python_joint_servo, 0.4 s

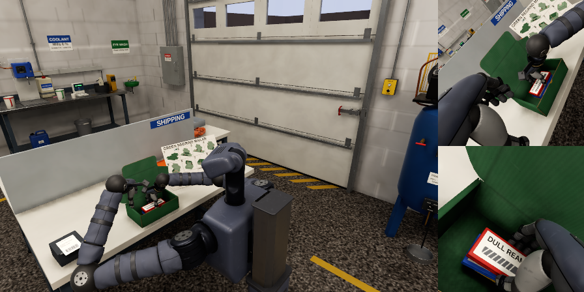R joints 77 14 -76 74 44 -78 61, 673 -20 854, 0 2 -100, 100 -3 0, 48, tips 16 17 124, 21 80 126, 4 80 125, -13 79 121, -28 76 110. L joints 71 55 -31 121 84 -84 19, 482 184 1085, 20 -16 -97, -74 62 -26, 66, tips 15 -6 124, 21 -87 125, 4 -87 125, -13 -88 122, -27 -90 109. Torso joints 581. Base. Camera -480 651 1739, 63 -68 -38, -74 -67 -2
right.servo_j([1.352, 0.244, -1.321, 1.298, 0.761, -1.357, 1.070])
right.gripper.move(0.048)
right.move_thumb(0.016, 0.017, 0.124)
right.move_index(0.021, 0.080, 0.126)
right.move_middle(0.004, 0.080, 0.125)
right.move_ring(-0.013, 0.079, 0.121)
right.move_little(-0.028, 0.076, 0.110)
left.servo_j([1.243, 0.958, -0.543, 2.105, 1.466, -1.462, 0.328])
left.gripper.move(0.066)
left.move_thumb(0.015, -0.006, 0.124)
left.move_index(0.021, -0.087, 0.125)
left.move_middle(0.004, -0.087, 0.125)
left.move_ring(-0.013, -0.088, 0.122)
left.move_little(-0.027, -0.090, 0.109)
torso.move(0.581)
base.move(0.000, 0.000, 0.000)

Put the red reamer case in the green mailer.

right.servo_j([1.342, 0.244, -1.324, 1.296, 0.753, -1.348, 1.072])
right.gripper.move(0.033)
right.move_thumb(0.019, 0.056, 0.111)
right.move_index(0.020, 0.057, 0.121)
right.move_middle(0.005, 0.068, 0.122)
right.move_ring(-0.012, 0.073, 0.120)
left.gripper.move(0.064)
left.move_thumb(0.015, -0.009, 0.124)
left.move_index(0.021, -0.085, 0.125)
left.move_middle(0.004, -0.085, 0.125)
left.move_ring(-0.013, -0.086, 0.122)
left.move_little(-0.027, -0.087, 0.109)
